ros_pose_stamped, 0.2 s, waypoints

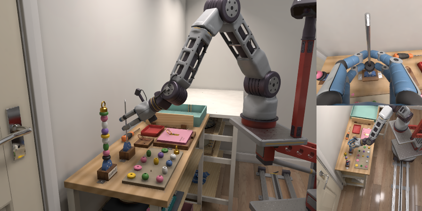R 939 132 932, 75 -39 -54, -46 -89 0, 0, tips 18 -8 144, 18 7 144, -18 21 147, -18 -19 147. Base. Camera 899 1130 1243, -9 -97 -24, -100 10 -1
pose: {position: {x: 0.9387, y: 0.1317, z: 0.9318}, orientation: {x: 0.853, y: -0.208, z: 0.466, w: 0.113}}
gripper: {position: 0.0000}
thumb: {thumb_x: 0.0184, thumb_y: -0.0081, thumb_z: 0.1443}
index: {index_x: 0.0184, index_y: 0.0075, index_z: 0.1438}
middle: {middle_x: -0.0184, middle_y: 0.0207, middle_z: 0.1471}
ring: {ring_x: -0.0184, ring_y: -0.0195, ring_z: 0.1470}
base: {forward: 0.0000, left: 0.0000, turn_left: 0.000}

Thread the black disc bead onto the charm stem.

pose: {position: {x: 0.9387, y: 0.1317, z: 0.8955}, orientation: {x: 0.853, y: -0.208, z: 0.466, w: 0.112}}
thumb: {thumb_x: 0.0184, thumb_y: -0.0076, thumb_z: 0.1447}
index: {index_x: 0.0184, index_y: 0.0070, index_z: 0.1436}
middle: {middle_x: -0.0184, middle_y: 0.0096, middle_z: 0.1437}
ring: {ring_x: -0.0184, ring_y: -0.0082, ring_z: 0.1435}
base: {forward: 0.0001, left: 0.0001, turn_left: 0.000}
